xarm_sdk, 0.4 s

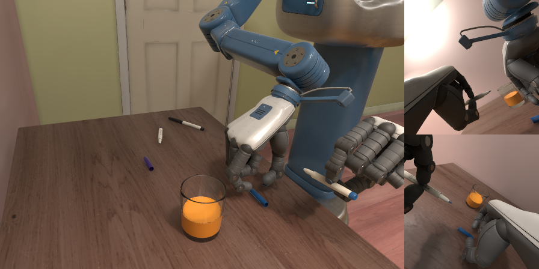R 614 394 19, -1 11 -99, 100 -1 -1, 15, tips 25 41 155, 24 93 156, 9 61 105, -14 58 93, -30 55 85. L 602 548 123, 84 -2 -54, -54 -3 -84, 0, tips 25 -51 155, 27 -76 158, 9 -64 89, -15 -60 80, -31 -59 72. Camera 983 772 394, -46 -77 -44, -87 49 6
right.set_servo_cartesian([613.8, 393.7, 19.4, -179.3, -6.2, 89.3])
right.set_gripper_position(94)
right.move_thumb(24.7, 40.7, 155.1)
right.move_index(24.3, 92.8, 156.2)
right.move_middle(8.7, 61.4, 105.2)
right.move_ring(-13.9, 57.5, 93.5)
right.move_little(-30.1, 55.4, 84.5)
left.set_servo_cartesian([601.6, 548.0, 123.0, -122.4, -2.2, -90.1])
left.set_gripper_position(0)
left.move_thumb(24.5, -51.2, 154.6)
left.move_index(27.0, -76.3, 157.6)
left.move_middle(9.0, -64.3, 89.2)
left.move_ring(-14.6, -60.4, 79.6)
left.move_little(-31.0, -59.3, 72.5)

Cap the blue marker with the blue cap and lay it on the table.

right.set_servo_cartesian([613.9, 399.7, -2.3, -179.7, -6.5, 89.2])
right.set_gripper_position(50)
right.move_thumb(24.7, 45.7, 154.1)
right.move_index(25.3, 87.8, 156.2)
right.move_middle(8.5, 61.6, 104.9)
right.move_ring(-14.0, 57.5, 93.1)
right.move_little(-29.6, 55.3, 84.7)
left.set_servo_cartesian([601.7, 547.6, 123.2, -122.4, -2.2, -90.1])
left.move_thumb(25.6, -57.5, 152.0)
left.move_index(27.8, -70.3, 154.6)
left.move_middle(9.0, -64.4, 89.2)
left.move_ring(-14.9, -61.0, 79.2)
left.move_little(-30.3, -59.0, 73.0)
